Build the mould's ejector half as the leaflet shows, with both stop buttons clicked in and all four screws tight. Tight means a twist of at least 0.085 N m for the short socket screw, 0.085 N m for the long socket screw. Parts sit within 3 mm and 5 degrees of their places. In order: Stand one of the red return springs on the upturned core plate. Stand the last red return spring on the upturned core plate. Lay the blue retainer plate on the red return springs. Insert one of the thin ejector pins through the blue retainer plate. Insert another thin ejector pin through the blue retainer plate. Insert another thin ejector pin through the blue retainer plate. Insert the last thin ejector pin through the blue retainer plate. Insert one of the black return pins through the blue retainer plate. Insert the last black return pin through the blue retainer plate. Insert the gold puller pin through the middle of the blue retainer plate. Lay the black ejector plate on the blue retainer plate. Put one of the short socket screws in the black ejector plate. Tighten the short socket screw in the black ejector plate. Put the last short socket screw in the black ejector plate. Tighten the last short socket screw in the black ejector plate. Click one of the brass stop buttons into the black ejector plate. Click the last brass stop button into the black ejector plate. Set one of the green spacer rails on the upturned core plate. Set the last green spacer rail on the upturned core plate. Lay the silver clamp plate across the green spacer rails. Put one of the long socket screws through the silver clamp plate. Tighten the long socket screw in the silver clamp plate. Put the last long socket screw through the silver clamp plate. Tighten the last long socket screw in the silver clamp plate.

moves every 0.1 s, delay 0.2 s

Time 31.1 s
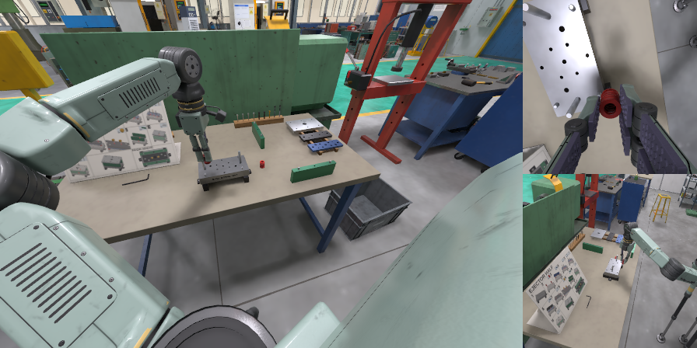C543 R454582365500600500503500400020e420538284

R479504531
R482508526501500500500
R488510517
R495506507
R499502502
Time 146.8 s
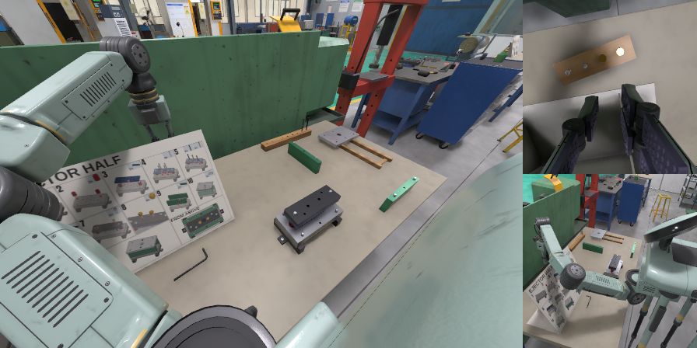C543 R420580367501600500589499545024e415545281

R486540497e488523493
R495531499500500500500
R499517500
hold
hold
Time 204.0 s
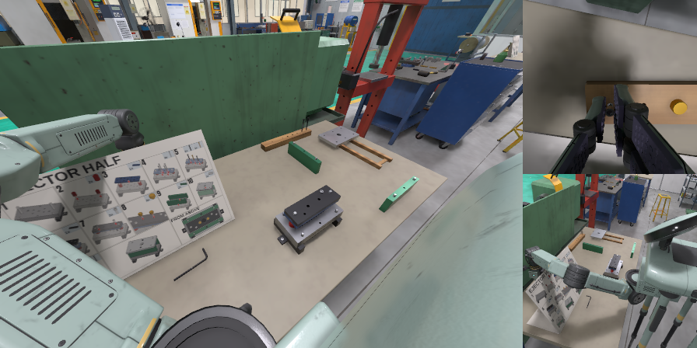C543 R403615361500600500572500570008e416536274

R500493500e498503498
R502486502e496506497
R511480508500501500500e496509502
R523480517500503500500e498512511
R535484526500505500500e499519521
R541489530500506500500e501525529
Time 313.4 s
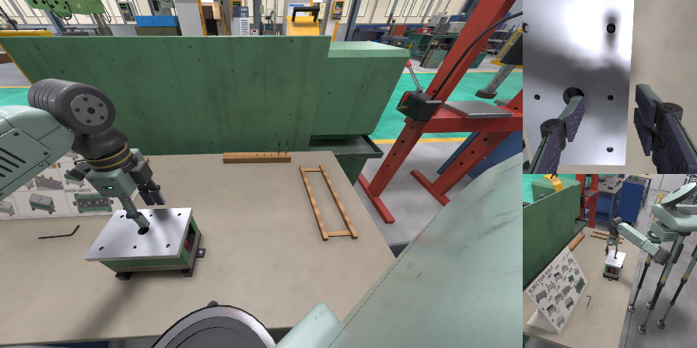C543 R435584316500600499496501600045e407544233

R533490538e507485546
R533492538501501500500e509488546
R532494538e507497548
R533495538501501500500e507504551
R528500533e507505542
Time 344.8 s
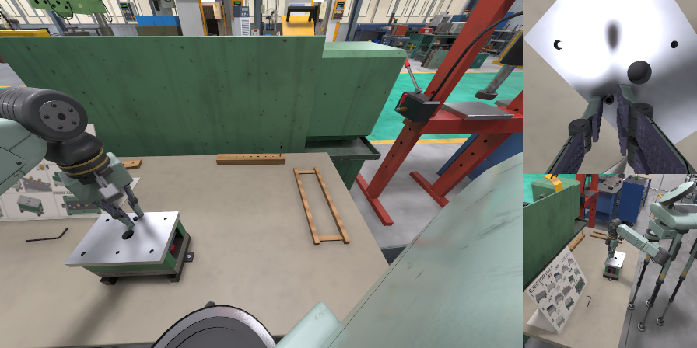C543 R422587311501600500438500422015e406552226

R499500497500443500500
R499500496500441500500
R500500497500442500500e509485492
R502500497500442500500e502498496
R502500497500441500500e502498496
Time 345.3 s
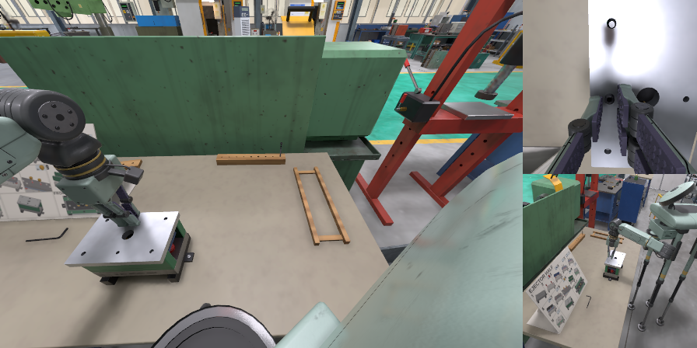C543 R422587310500600500526500403015e411541221

R502500497500442500500e502498497
R502500498500442500500e500501498
R503500499500440500500e500501499
R503500500500442500500e501498500
R503500500500440500500e499501501
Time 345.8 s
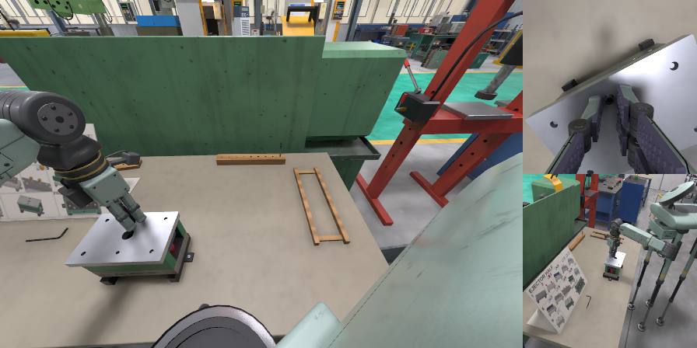C543 R423587308500600500597500475015e412541220

R503500501500440500500e499501502
R503500501500441500500e498502503
R503500502500442500500e498502504
R502500502500441500500e497504504
R501501503500441500500e499501504
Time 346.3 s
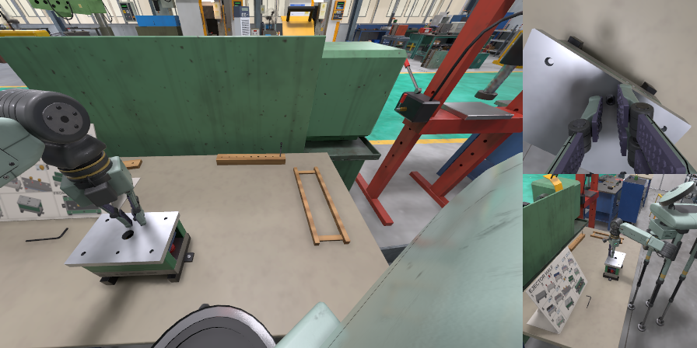C543 R425587309500600500569500573015e411542221

R501500503500441500500e500498503
R501500503500441500500e499500504
R500500503500444500500e502494502
R499500502500464500500
R499500501500486500500
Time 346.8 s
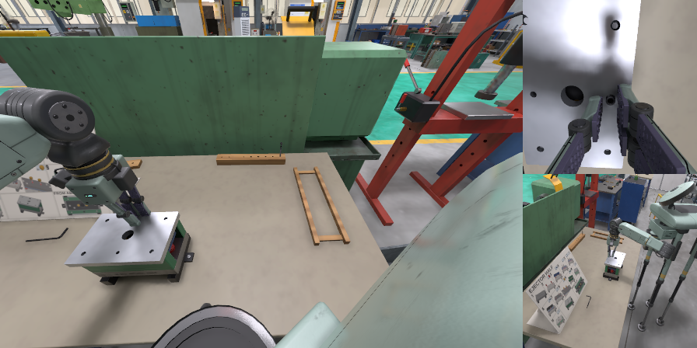C543 R425587310500600500472500596015e411541222

hold
hold
R500500500500501500493
R501500500500505500500
R501500499500524500500
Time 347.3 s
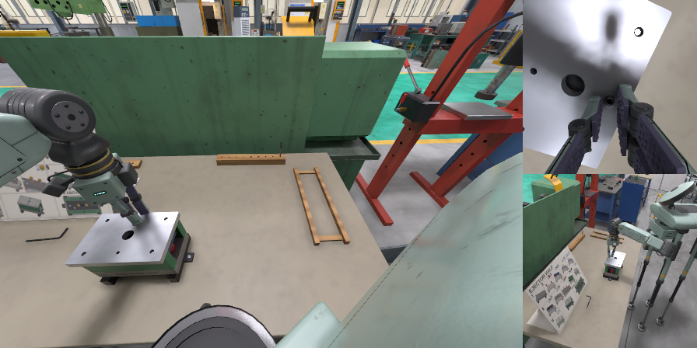C543 R425587311500600500461500592014e411540222

R501500498500544500500
R500500497500556500497
R500500497500558500500e491521503
R499500497500559500500e495513501
R498500497500560500500e499504498
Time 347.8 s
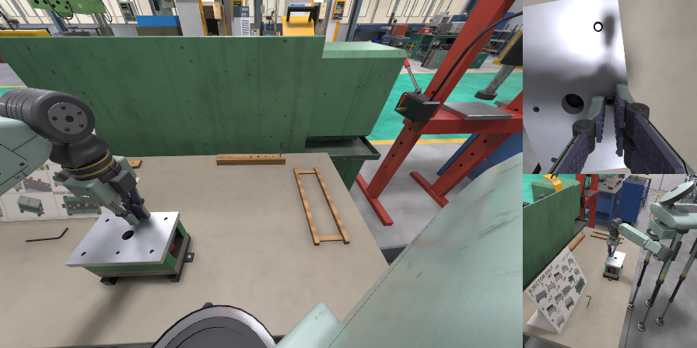C543 R425587309499600500532500595009e407549224

R498500497500559500500e502498496
R497500498500560500500e500502498
R497500498499560500500e500501499
R497500499499559500500e501498499
R497500500500558500500e501499499
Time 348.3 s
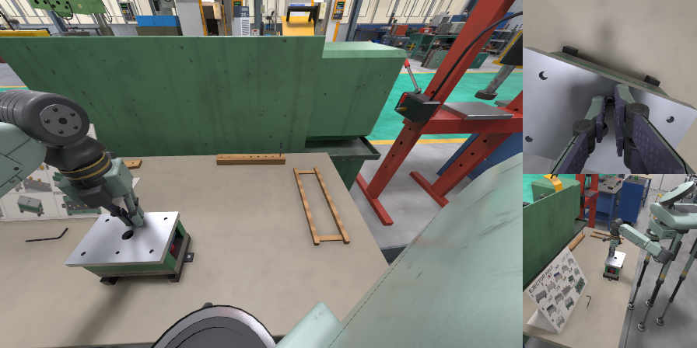C543 R424587308500600500599500517009e407550223

R497500500500558500500e501499499
R497500501500558500500e500500501
R497500501500560500500e499501502
R498500502500559500500e500498501
R498500502500560500500e499500503
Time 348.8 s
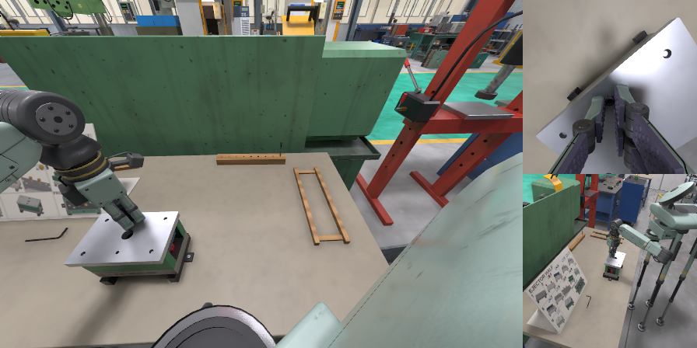C543 R423587309500600500564500423009e407550223

R499500503500558500500e499501504
R499500503500560500500e499500503
R500500503500559500500e498503504
R501500503500556500500e500498502
R500500502500536500500e502495499
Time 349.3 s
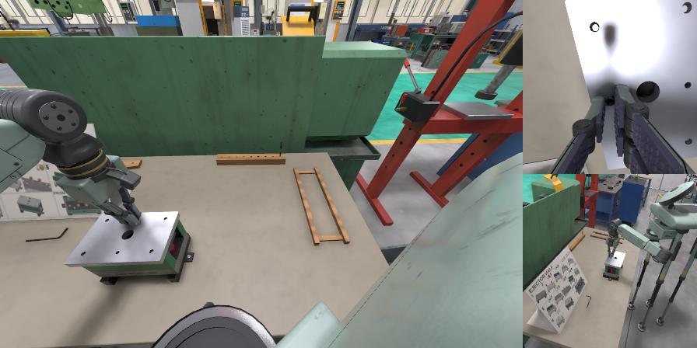C543 R422588311500600500464500407009e406550225

R500500501500513500506
hold
R499500500500496500500
R499500499500476500500
R499500498500455500500
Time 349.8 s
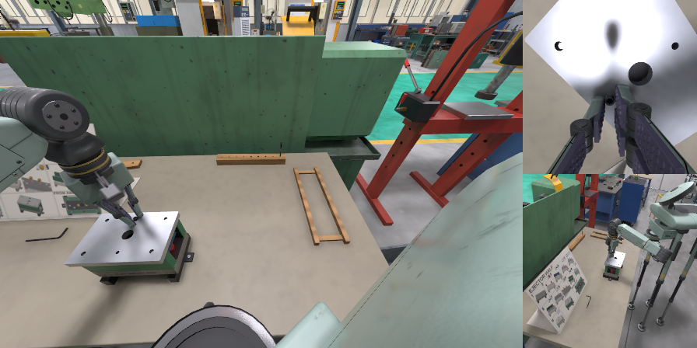C543 R423587311500600500438500422015e407548225

R499501497500444500500e511480490
R499501497500441500500e508487492
R500501496500442500500e502499495
R501501497500442500500e501499496
R501501497500440500500e502498496
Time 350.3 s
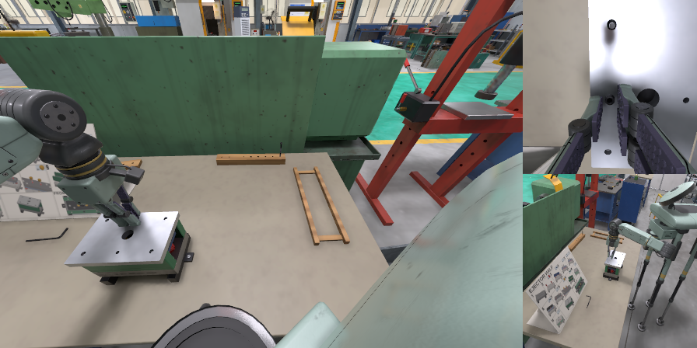C543 R422587310500600500525500403015e411541221

R502501498500440500500e500501497
R503501498500440500500e499503499
R503501499500441500500e501499499
R503501499500442500500e500500500
R503501500500440500500e499502501
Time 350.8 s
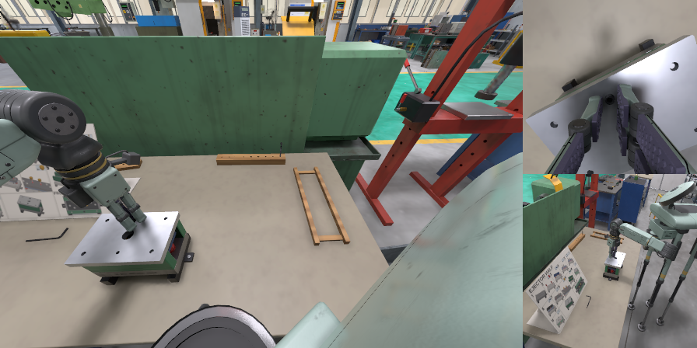C543 R423587308500600500597500475015e411541220

R503501502500441500500e500499502
R503501502500441500500e500499502
R503501502500441500500e498502503
R502501502500441500500e499500503
R501501503500441500500e500498503
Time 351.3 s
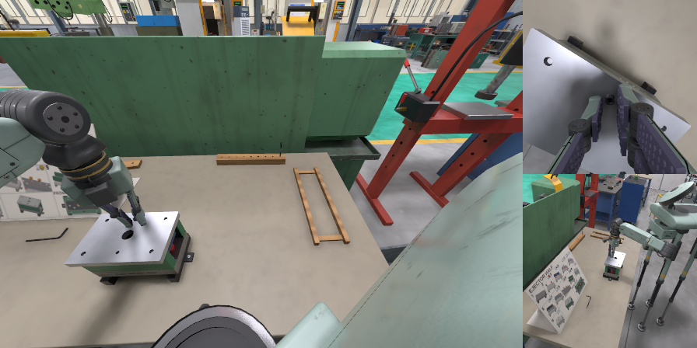C543 R425587309500600500569500573015e411541221

R501501503500440500500e499501504
R500501504500441500500e498502504
R499501503500445500500e499500503
R499501502500464500500
R500501501500486500500
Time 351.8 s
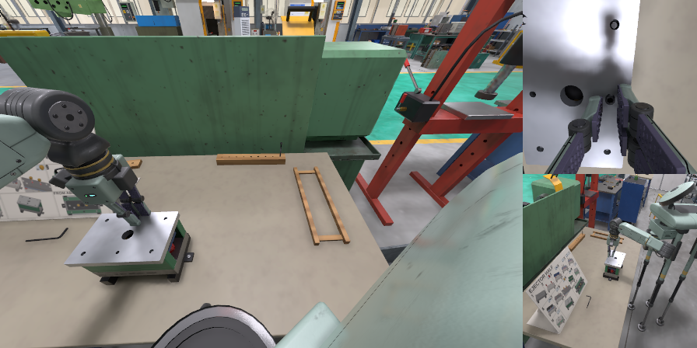C543 R425587310500600500472500596015e411541222

hold
hold
R500501500500501500493
R500501500500505500500
R500500499500524500500
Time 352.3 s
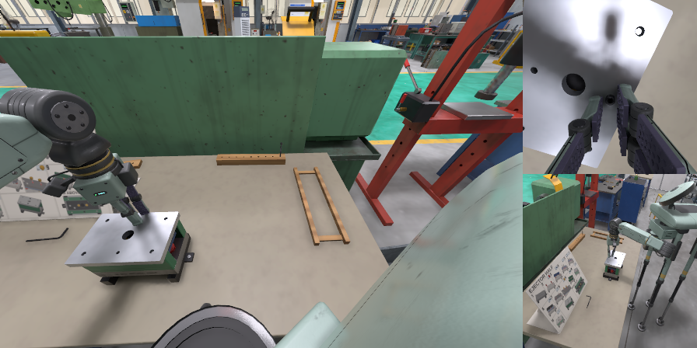C543 R425587311500600500460500592014e411540222

R501500497500545500497
R500500497500557500500
R499500497500560500497e492519503
R499500497500560500500e497508500
R498500497500559500500e500502498
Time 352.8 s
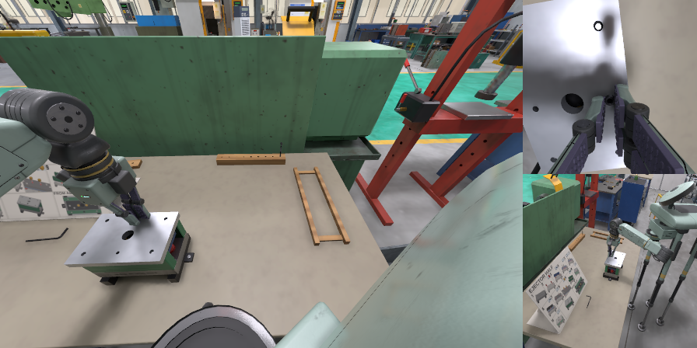C543 R425587309500600500533500594009e407549224

R497500497500558500500e501500497
R497500498500559500500e502497497
R497500499500559500500e500501499
R496500499500559500500e500501499
R496500500500559500500e501499499
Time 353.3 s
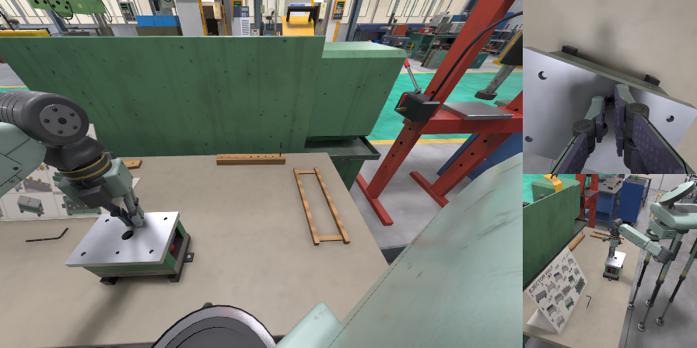C543 R424588308500600500599500517009e407550223

R496500501500558501500e500500500
R497500502500559500500e500499500
R497500502500558500500e499501501
R498500503500560500500e499500502
R498500503500559500500e499500502
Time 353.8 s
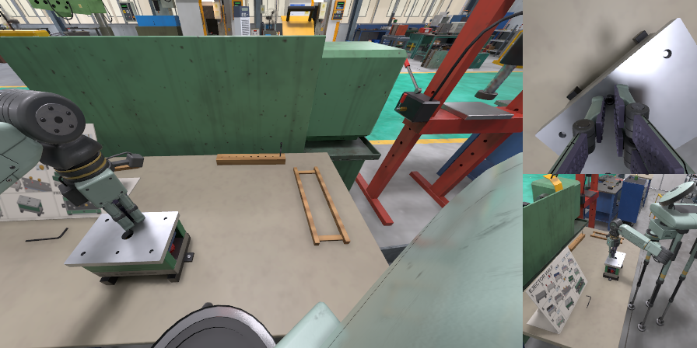C543 R423587309500600500563500422009e407550223

R499500503500560500500e499500503
R499500503500559500500e500498502
R500500503500559500500e500499503
R501500503500555500500e499501503
R501500502500536500500
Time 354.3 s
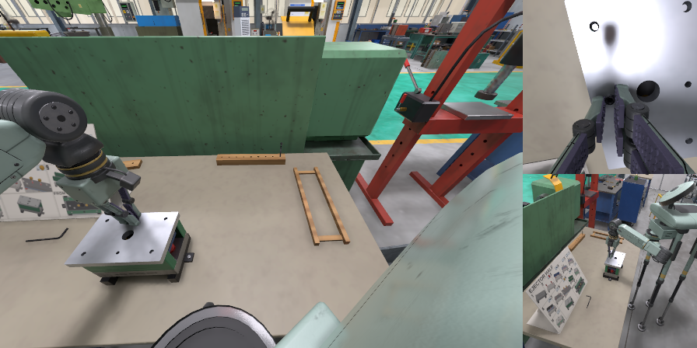C543 R422588311500600500464500407009e407550225

R500500501500514500506
hold
R500501500500496500500e502496497
R500501499500476500500e506487493
R499501497500455500500
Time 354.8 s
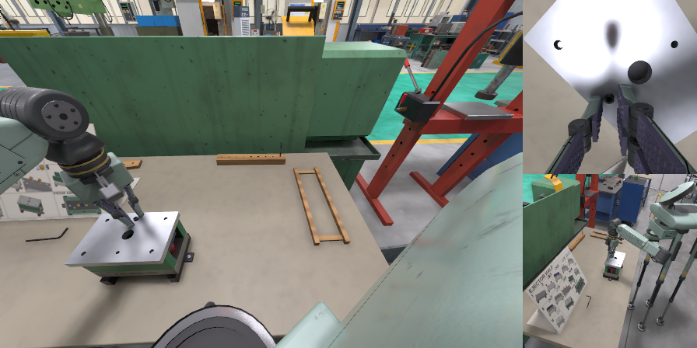C543 R422587311500600500437500422015e406550225

R499501496500444500500
R499501496500442500500e509485492
R500501497500441500500e506491494
R501501498500443500500e502498496
R502501498500441500500e499503498
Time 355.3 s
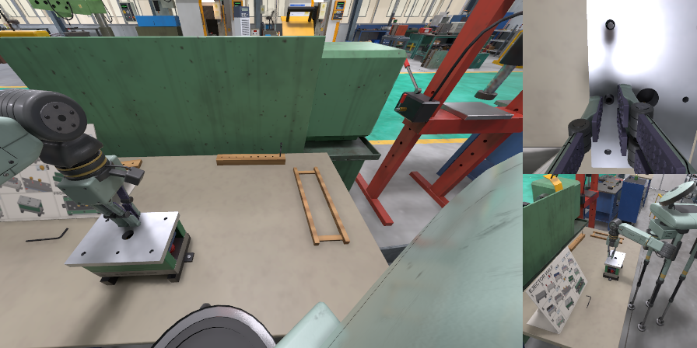C543 R422587310500600500525500403015e411541221

R502501498500441500500e501500497
R502501498500442500500e502498497
R502501498500446500500e498504499
R502501500500466500500e496507501
R501501500500487500500
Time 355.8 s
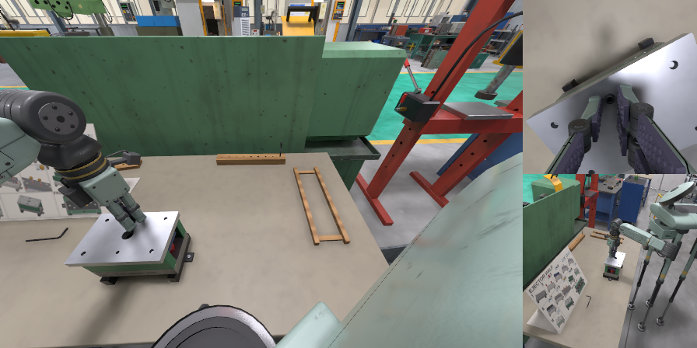C543 R423587308500600500596500472015e411542220

hold
R500501500
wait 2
R500501501500500500492
R500501501500500500492
R500501501500500500485
hold
